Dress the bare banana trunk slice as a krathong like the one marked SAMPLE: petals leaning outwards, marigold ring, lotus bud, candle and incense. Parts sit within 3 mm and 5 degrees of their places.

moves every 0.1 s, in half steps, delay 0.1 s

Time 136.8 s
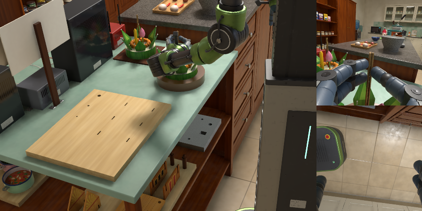C533 R609678655500600500521500598126t500425646i512574647m488574647e636598593 L507679648505498600600501495003t500511645i512490646m488491647e544633548

hold
L501500498
hold
hold
Lt500496499m500504498
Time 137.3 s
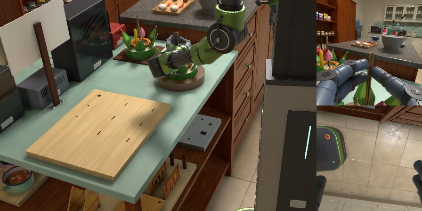C533 R609678655500600500521500598126t500425646i512574647m488574647e636598593 L507679648505498600600501495003t500511645i512490646m488491647e544633548

Lt500497500i500504498m500503499
Lt500498499i500503498
Lt500498499i500502499m500502499
Lt500499499i500501500m500501500
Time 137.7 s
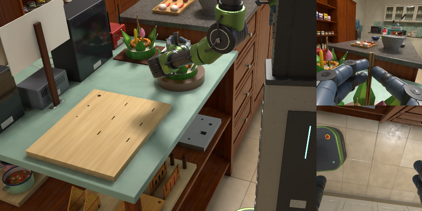C533 R609678655500600500521500598126t500425646i512574647m488574647e636598593 L507679648505498600600501495004t500512646i512491646m488491647e544633548

Lt500500499i500499501m500499500
Lt500502500i500498500m500498500
Lt500503500i500496500m500496500
Lt500505500i500495500m500495500
